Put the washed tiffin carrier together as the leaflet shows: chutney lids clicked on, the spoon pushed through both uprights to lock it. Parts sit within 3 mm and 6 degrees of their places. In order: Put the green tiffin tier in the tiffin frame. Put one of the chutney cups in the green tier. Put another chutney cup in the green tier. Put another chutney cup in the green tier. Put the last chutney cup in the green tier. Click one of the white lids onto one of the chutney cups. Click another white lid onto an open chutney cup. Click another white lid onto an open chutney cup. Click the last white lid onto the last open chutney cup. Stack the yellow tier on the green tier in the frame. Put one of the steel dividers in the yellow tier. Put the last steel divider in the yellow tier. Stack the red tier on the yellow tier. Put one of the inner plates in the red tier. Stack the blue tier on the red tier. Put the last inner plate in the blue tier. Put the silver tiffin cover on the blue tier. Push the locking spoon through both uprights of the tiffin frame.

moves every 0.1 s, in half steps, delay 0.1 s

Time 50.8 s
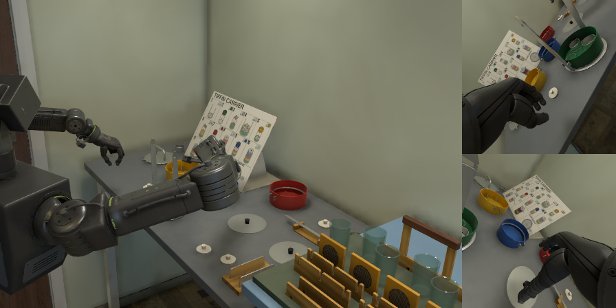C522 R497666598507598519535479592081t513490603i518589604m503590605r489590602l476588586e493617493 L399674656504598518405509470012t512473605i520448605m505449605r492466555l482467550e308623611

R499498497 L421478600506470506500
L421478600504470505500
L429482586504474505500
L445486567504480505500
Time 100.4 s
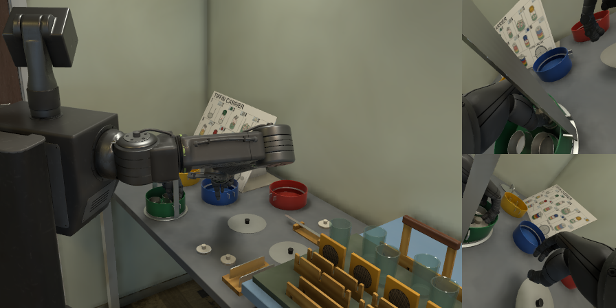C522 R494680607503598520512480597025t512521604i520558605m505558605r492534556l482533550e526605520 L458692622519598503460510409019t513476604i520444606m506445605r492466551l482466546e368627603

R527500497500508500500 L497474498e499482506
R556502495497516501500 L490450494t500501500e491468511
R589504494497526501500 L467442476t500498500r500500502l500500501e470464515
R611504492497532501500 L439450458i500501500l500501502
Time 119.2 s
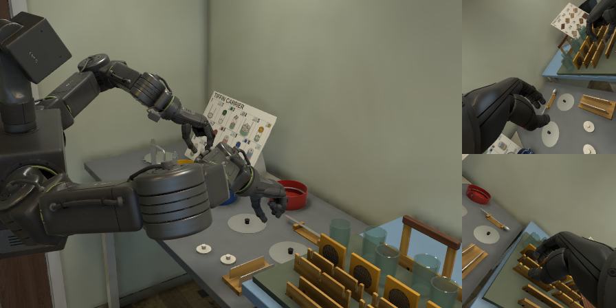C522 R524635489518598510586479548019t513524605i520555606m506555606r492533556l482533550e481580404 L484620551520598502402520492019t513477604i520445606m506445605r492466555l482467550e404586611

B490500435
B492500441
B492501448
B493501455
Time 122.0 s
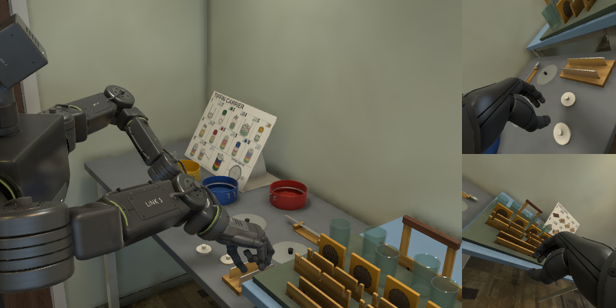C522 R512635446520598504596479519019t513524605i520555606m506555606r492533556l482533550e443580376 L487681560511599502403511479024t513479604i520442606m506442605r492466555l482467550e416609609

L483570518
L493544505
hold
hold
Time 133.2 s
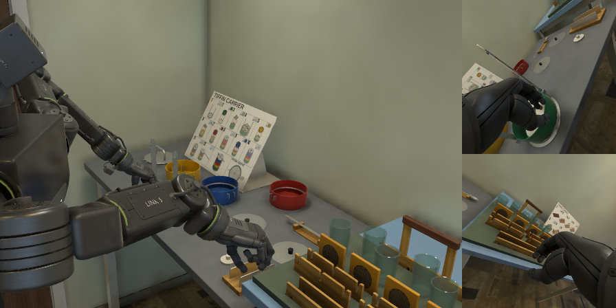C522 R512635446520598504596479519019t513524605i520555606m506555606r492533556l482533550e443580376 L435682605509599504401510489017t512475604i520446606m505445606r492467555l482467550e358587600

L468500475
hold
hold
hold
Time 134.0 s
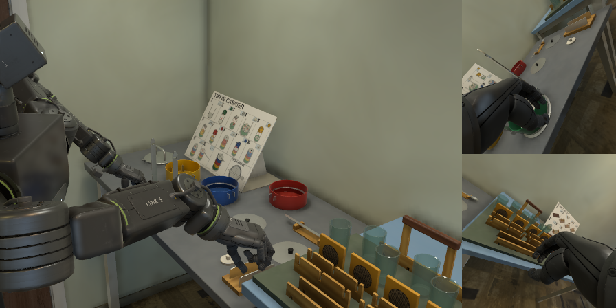C522 R512635446520598504596479519019t513524605i520555606m506555606r492533556l482533550e443580376 L430682601509600504401510489017t512475604i520446606m505445606r492467555l482467550e351587596

L545466475501504498500
L572446463499506497500
L587434453499508497500
L596428449499508497500
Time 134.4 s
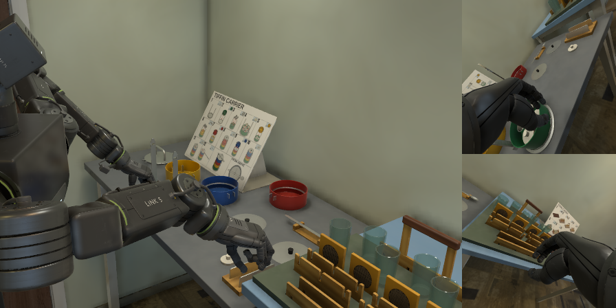C522 R512635446520598504596479519019t513524605i520555606m506555606r492533556l482533550e443580376 L438676597510599504401510491017t512475604i520446606m505445606r492467555l482467550e356584598

L600426447499510497500e589448522
L598426446498510496500e590452515
L597426445498510496500
L595426440499508495500
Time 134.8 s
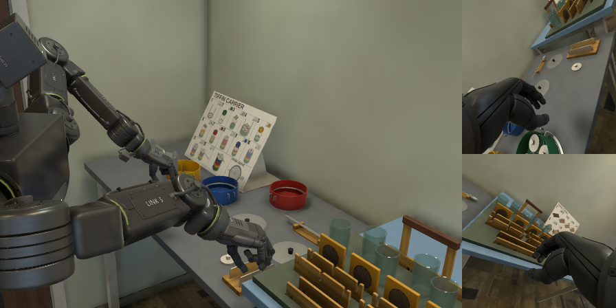C522 R512635446520598504596479519019t513524605i520555606m506555606r492533556l482533550e443580376 L456663588511599502401511497017t512475604i520446606m505445606r492467555l482467550e372574602

L594426434500508496500
L587426426499510495500
L581426420499510495500
L574428411499510495500e571480493
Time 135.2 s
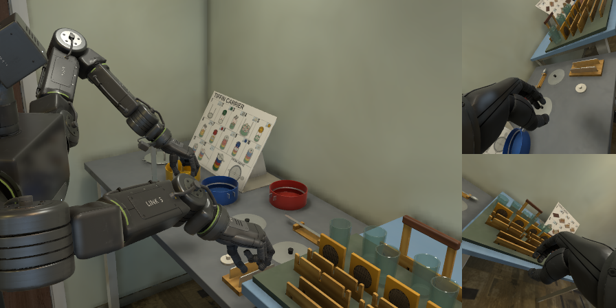C522 R512635446520598504596479519019t513524605i520555606m506555606r492533556l482533550e443580376 L472650576512599501401512502017t512475604i520446606m505445606r492467555l482467550e386568602

L568430406499510495500e575482490
L563434400499510495500e578482485
L556436396499508495500e578476478
L546438388498508496500
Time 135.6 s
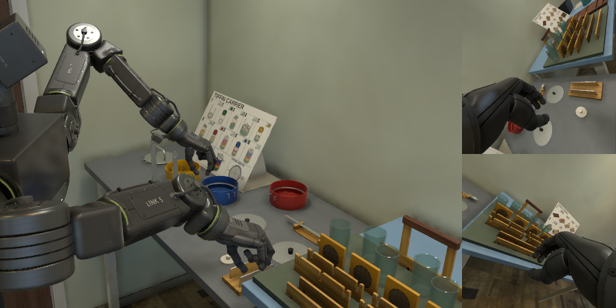C522 R512635446520598504596479519019t513524605i520555606m506555606r492533556l482533550e443580376 L485639559514599500401514508017t512475604i520446606m505445606r492467555l482467550e399563600

L539440384498510496500
L535444379498510496500
L532446377499510495500e577468447
L529448378496510495500e578488457
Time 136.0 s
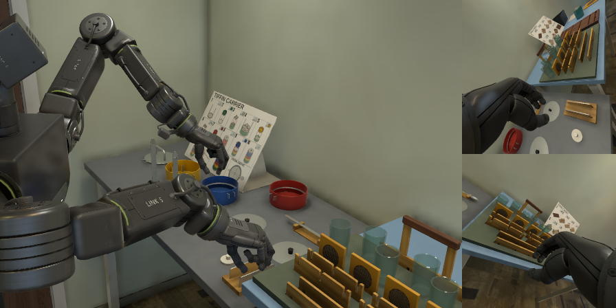C522 R512635446520598504596479519019t513524605i520555606m506555606r492533556l482533550e443580376 L492629539515599499402515512017t512475604i520446606m505445606r492467555l482467550e413556592

L528450384496510495500e576504465
L522460406e564510473
L517470431498506496500e550512478
L509480461e529508489
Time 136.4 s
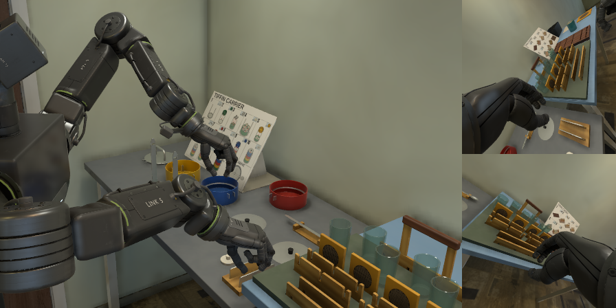C522 R512635446520598504596479519019t513524605i520555606m506555606r492533556l482533550e443580376 L497622520516599498403516517017t512475604i520446606m505445606r492467555l482467550e426554584

hold
hold
hold
hold
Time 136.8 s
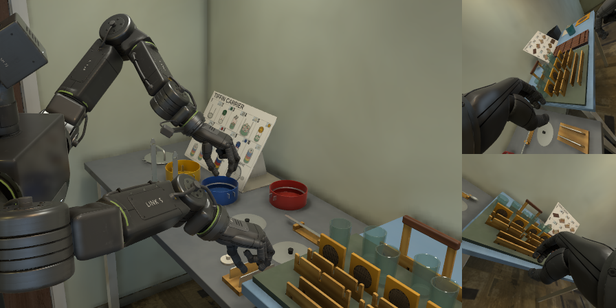C522 R512635446520598504596479519019t513524605i520555606m506555606r492533556l482533550e443580376 L497620516517598497403517518017t512475604i520446606m505445606r492467555l482467550e430555583

hold
hold
hold
L496500502
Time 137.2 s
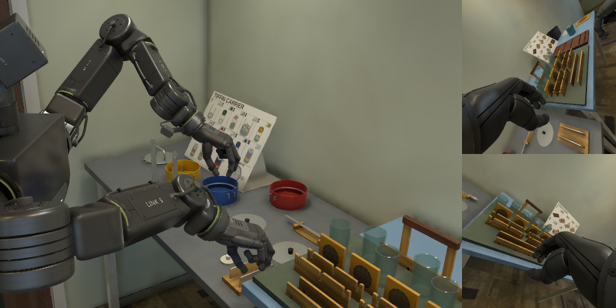C522 R512635446520598504596479519019t513524605i520555606m506555606r492533556l482533550e443580376 L498620516517598497403518518017t512475604i520446606m505445606r492467555l482467550e430555583

hold
hold
hold
hold
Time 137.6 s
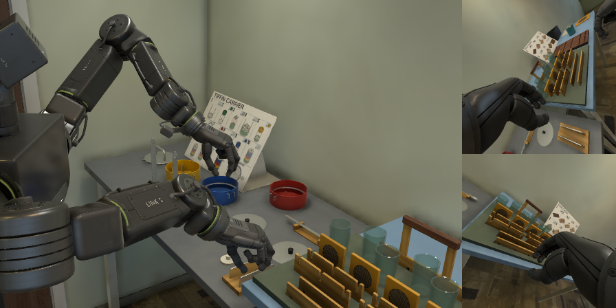C522 R512635446520598504596479519019t513524605i520555606m506555606r492533556l482533550e443580376 L497620516517598497403518518017t512475604i520446606m505445606r492467555l482467550e429555583

L499498502
L501494510501498498500
L504490525502494497500
L507484548503488495500e476498514
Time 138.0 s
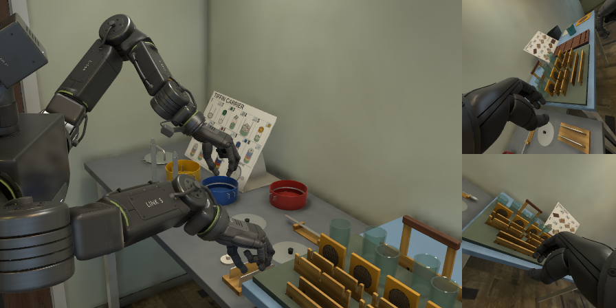C522 R512635446520598504596479519019t513524605i520555606m506555606r492533556l482533550e443580376 L498620517518598497403518518017t512475604i520446606m505445606r492467555l482467550e429555584

L508480570504482493500e461496519
L510476591505476491500e449496524
L508472611503472490500e440502532
L502468628503468490500e430508538
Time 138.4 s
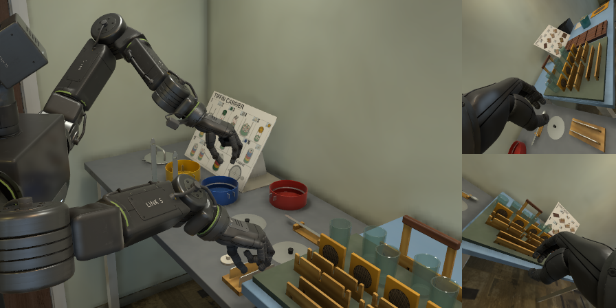C522 R512635446520598504596479519019t513524605i520555606m506555606r492533556l482533550e443580376 L500616530522598501403522507017t512475604i520446606m505445606r492467555l482467550e423555587

L495470640502464489500e422516543
L486476649499460490500e418528545
L477486651496460491500e417540547
L469500646494462494500e419552548
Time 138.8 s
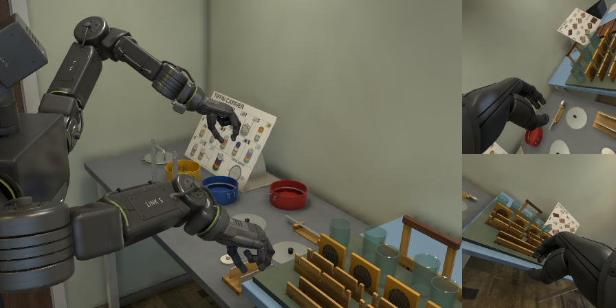C522 R512635446520598504596479519019t513524605i520555606m506555606r492533556l482533550e443580376 L499612555527596505405528486017t512475604i520446606m505445606r492467555l482467550e409559595

L461516635489464498500e425566546
L460534618486468501500e435580545
L463552592482474503500e448592542
L470566564481480505500e466600538
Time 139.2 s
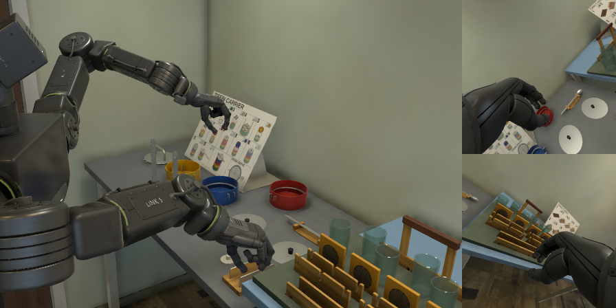C522 R512635446520598504596479520019t513524605i520555606m506555606r492533556l482533550e443580376 L493615578528596503410527465017t512475604i520446606m505445606r492467555l482467550e395570604

L480576530480488507500e487606534
L491580499482498508500e509610528
L505582468484506512500e533606524
L515576442489514512500e553596517
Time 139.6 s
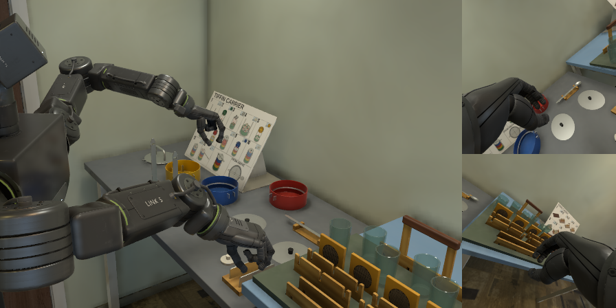C522 R512635446520598504596479519019t513524605i520555606m506555606r492533556l482533550e443580376 L490628583525597492412519457017t512475604i520446606m505445606r492467555l482467550e390588610

L522566422494522510500e569580508
L525552408499526509500e579566499
Re501498503 L526540404507530508500e586544492
Re502498501 L524528403514532508500e589522487
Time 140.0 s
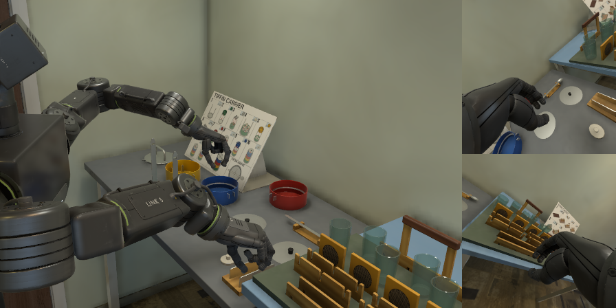C522 R512635446520598504596479519019t513524605i520555606m506555606r492533556l482533550e443580376 L494640570517598486406512468017t512475604i520446606m505445606r492467555l482467550e401603612

L523518409519534507500e591502483
Re500498500 L520510417527532506500e588482479
L515504435530528504500e577472475
L511496449532526500500e565462475
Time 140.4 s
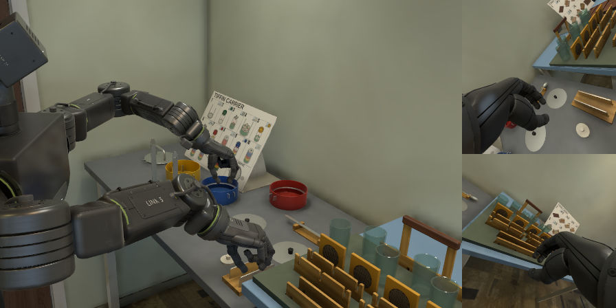C522 R512635446520598504596479519019t513524605i520555606m506555606r492533556l482533550e443580376 L499644555511599495401510488017t512475604i520446606m505445606r492467555l482467550e416605609

L508494463532522500500e556456475
L507492476532518500500e546450476
L506488490531514499500e537452475
L506486497529510498500e527454481
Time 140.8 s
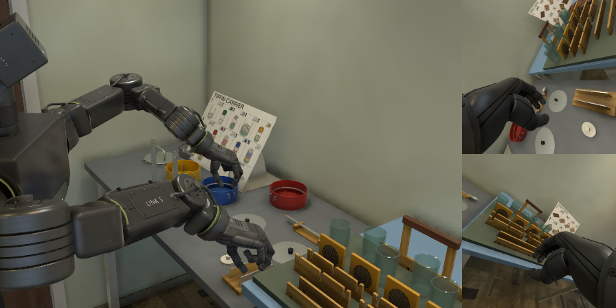C522 R512635446520598504596479519019t513524605i520555606m506555606r492533556l482533550e443580376 L500643549511598514401510503017t512475604i520446606m505445606r492467555l482467550e426597605

L503486502524508498500e519460483
L502488504520504498500e515466486
L500492504514502499500e511476488
L499494502e510486490
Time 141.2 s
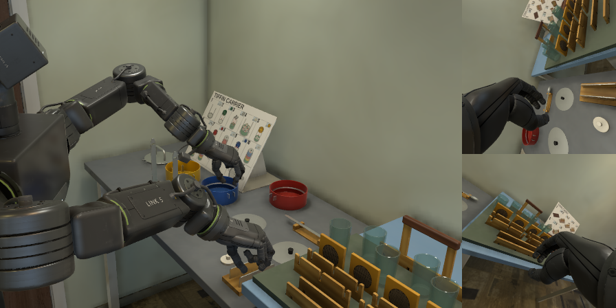C522 R512635446520598504596479519019t513524605i520555606m506555606r492533556l482533550e443580376 L502641550513595527401511509017t512475604i520446606m505445606r492467555l482467550e429590602

L499496502504502500500e505492496
L498498499
hold
hold
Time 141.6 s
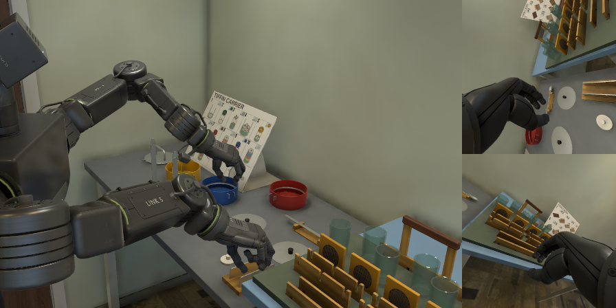C522 R512635446520598504596479519019t513524605i520555606m506555606r492533556l482533550e443580376 L502640550513595530401510510017t512475604i520446606m505445606r492467555l482467550e430588602

hold
hold
hold
L497498498
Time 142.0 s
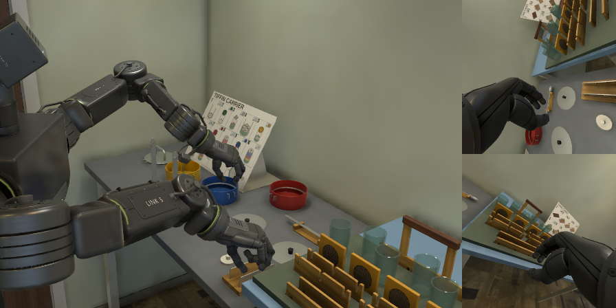C522 R512635446520598504596479519019t513524605i520555606m506555606r492533556l482533550e443580376 L502640550513595530401510510017t512475604i520446606m505445606r492467555l482467550e430588602

hold
hold
hold
L498524499t500504501i500497500m500497500
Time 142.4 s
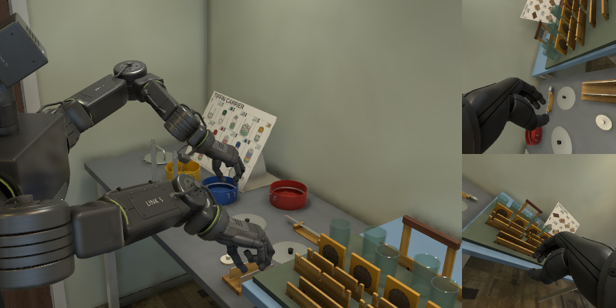C522 R512635446520598504596479519019t513524605i520555606m506555606r492533556l482533550e443580376 L502640550513595530401510510017t512475604i520446606m505445606r492467555l482467550e430588602

L498550499
L498582499
L498602499
L497616501e530538488
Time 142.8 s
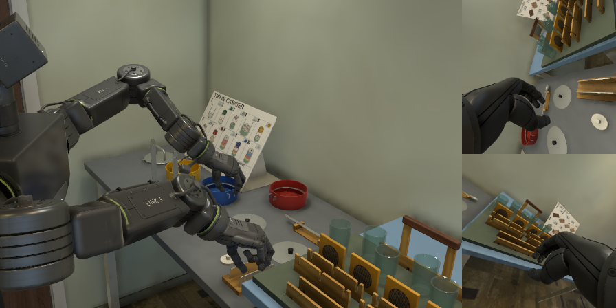C522 R512635446520598504596479519019t513524605i520555606m506555606r492533556l482533550e443580376 L502650550513595530401510510024t512479605i520443606m505443606r492467555l482467550e432591601

L497618501
L496618500e528556488
L496618500
L497614498
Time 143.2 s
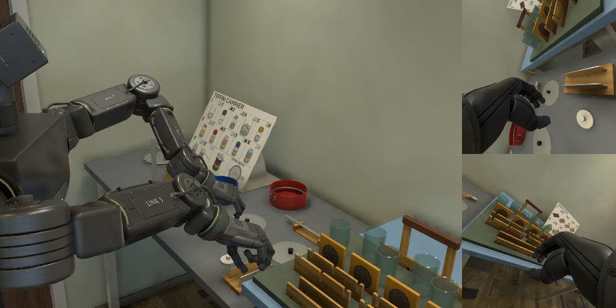C522 R512635446520598504596479519019t513524605i520555606m506555606r492533556l482533550e443580376 L502671550513594530401510510024t512479605i520443606m505442606r492467555l482467550e437598599

L498606499
L498588499e515558486
L497570498
L496542500
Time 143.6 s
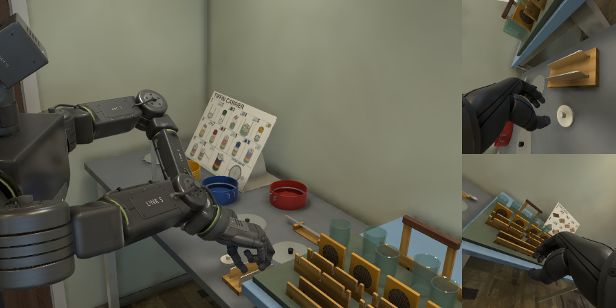C522 R512635446520598504596479519019t513524605i520555606m506555606r492533556l482533550e443580376 L502689550513595530401510510024t512479605i520443606m505442606r492467555l482467550e441609596

hold
hold
hold
hold
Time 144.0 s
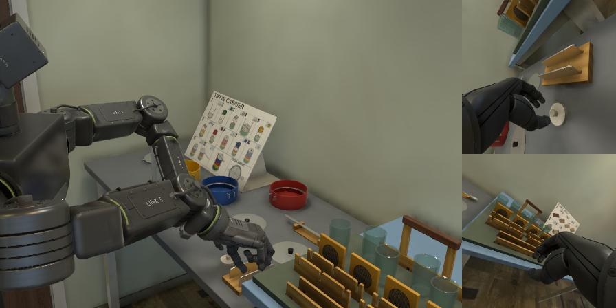C522 R512635446520598504596479519019t513524605i520555606m506555606r492533556l482533550e443580376 L502693550513595530401510510024t512479605i520443606m505442606r492467555l482467550e442613596

hold
L500498500
hold
L500498500
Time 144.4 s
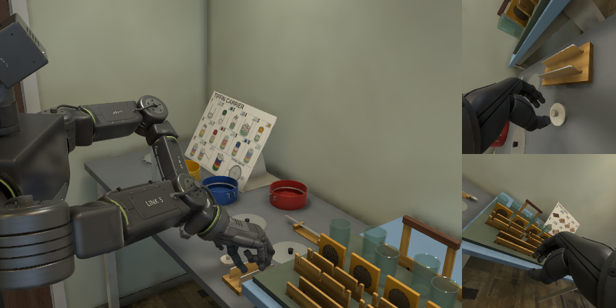C522 R512635446520598504596479519019t513524605i520555606m506555606r492533556l482533550e443580376 L502693550513595530401510510024t512479605i520443606m505442606r492467555l482467550e442613596

hold
hold
L499516502498498499500
L498532503
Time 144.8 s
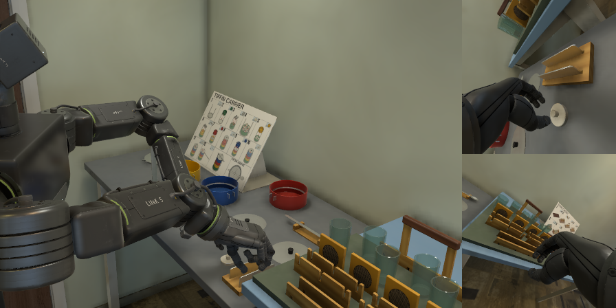C522 R512635446520598504596479519019t513524605i520555606m506555606r492533556l482533550e443580376 L502693550513595530401510510024t512479605i520443606m505442606r492467555l482467550e442613596

L498540503
L496536502
L497522501
hold
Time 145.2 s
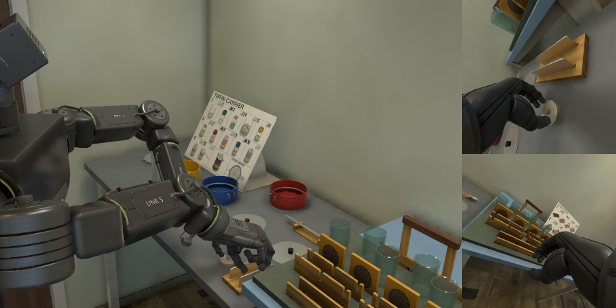C522 R512635446520598504596479519019t513524605i520555606m506555606r492533556l482533550e443580376 L502699551513595529401511509024t512479605i520443606m505442606r492467555l482467550e442616595

hold
hold
Lt502500500
Lt502495500i500504500m500503500
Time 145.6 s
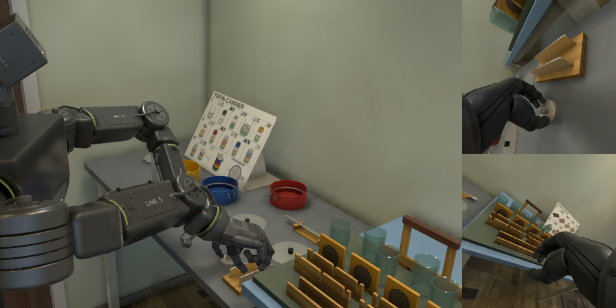C522 R512635446520598504596479519019t513524605i520555606m506555606r492533556l482533550e443580376 L502700551513595529401511509024t511479605i520443606m505442606r492467555l482467550e443617594

Lt501493500i500506500m500506500
Li500506500
Lt501494500i499507500m500506500
Lt501494500
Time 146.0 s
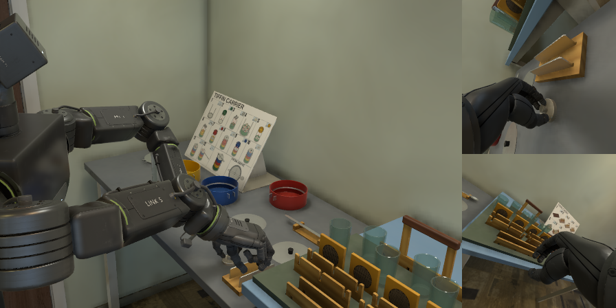C522 R512635446520598504596479519019t513524605i520555606m506555606r492533556l482533550e443580376 L502700551513595529401511509014t511474605i521448606m505447606r492467555l482467550e443617594

Lt501493499i499501499m500501499
Lt501493499
Lt501495498i500505498m500504498
L497496501i500507499r500500498l500500498
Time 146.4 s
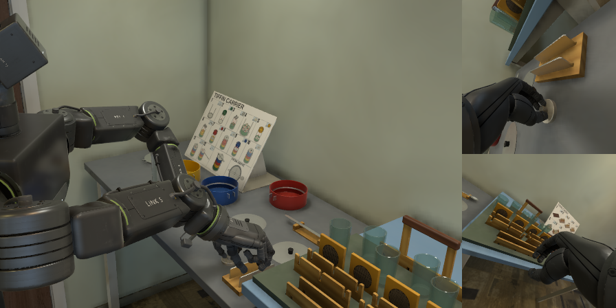C522 R512635446520598504596479519019t513524605i520555606m506555606r492533556l482533550e443580376 L502700551513595529401511509009t512470605i520449605m505448605r492467555l482467550e443617594

L494472510
L489446526t501495499i499505499r500500497e470468529
L480430558500498500500i499503499m500502500l500500498e444456544
L469432586500496500500e414462557
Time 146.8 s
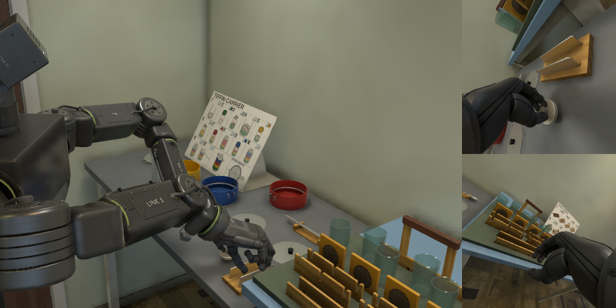C522 R512635446520598504596479519019t513524605i520555606m506555606r492533556l482533550e443580376 L501694553513595529401511509007t512472605i520452606m505451605r492467553l482467548e440615597

L462434605500494500500e385474563
L459436610500494500500r499499499l500499499
L461436611500494500500
L461438611502494501500
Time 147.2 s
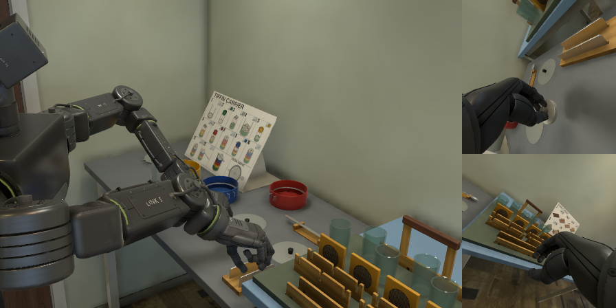C522 R512635446520598504596479519019t513524605i520555606m506555606r492533556l482533550e443580376 L495683571512595529401511506008t512471605i520452606m505450606r492466552l482466546e422609607

L461438611502494501500
L463436612
L461436611501494498500
L461436611501494498500
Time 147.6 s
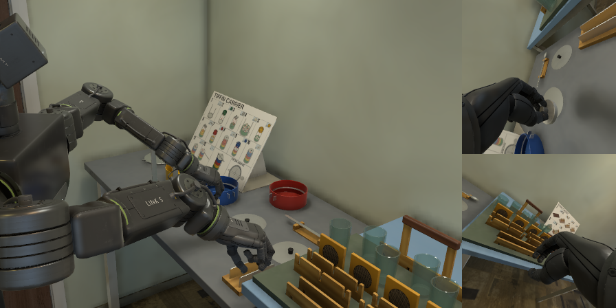C522 R512635446520598504596479519019t513524605i520555606m506555606r492533556l482533550e443580376 L488672591511595530401510503008t512471605i520452606m505450606r491466551l482466546e399608612

L459436610500494500500
L459436610500494500500e423506490
L453440609502494501500e431506488
L443450606503494499500e433508484
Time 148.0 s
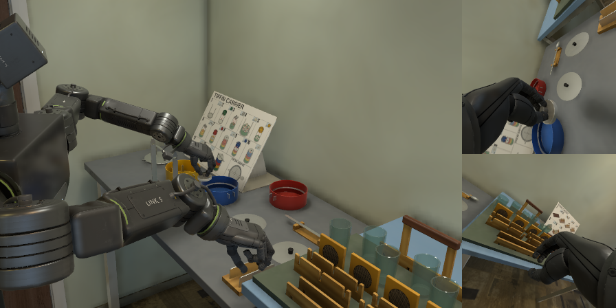C522 R512635446520598504596479519019t513524605i520555606m506555606r492533556l482533550e443580376 L481661611510595530401511499008t512471605i520452606m505450606r491466551l482466546e383608611

L423470594502492501500
L405494577500492500500
L392522546500492500500
L389548516502492501500e408508459
